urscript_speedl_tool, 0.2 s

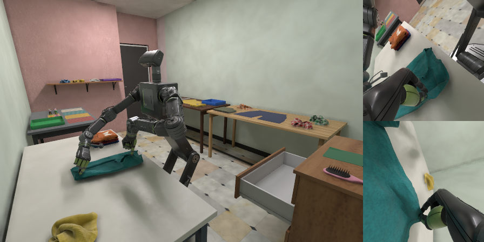R -581 536 880, -28 83 -49, 67 -20 -71, 0, tips 15 40 123, 16 56 124, 6 45 63, -10 44 55, -22 42 51. L -317 488 1013, 2 98 -21, 56 -19 -81, 0, tips 10 -45 123, 17 -52 126, 6 -45 63, -10 -43 56, -22 -42 51. Base. Camera 1370, -1 27 96, 100 2 0

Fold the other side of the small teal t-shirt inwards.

speedl(in_tool([-0.006, -0.043, -0.015, -0.21, -0.06, -0.03]), a=5) # right
rq_move(255) # right
set_thumb([0.000, 0.000, 0.000]) # right
set_index([0.000, 0.000, 0.000]) # right
set_middle([0.000, 0.000, 0.000]) # right
set_ring([0.000, 0.000, 0.000]) # right
set_little([0.000, 0.000, 0.000]) # right
speedl(in_tool([-0.006, -0.116, -0.048, -0.23, -0.02, -0.10]), a=5) # left
rq_move(255) # left
set_thumb([0.000, 0.000, 0.000]) # left
set_index([0.000, 0.000, 0.000]) # left
set_middle([0.000, 0.000, 0.000]) # left
set_ring([0.000, 0.000, 0.000]) # left
set_little([0.000, 0.000, 0.000]) # left
set_base([0.000, 0.000, 0.00])
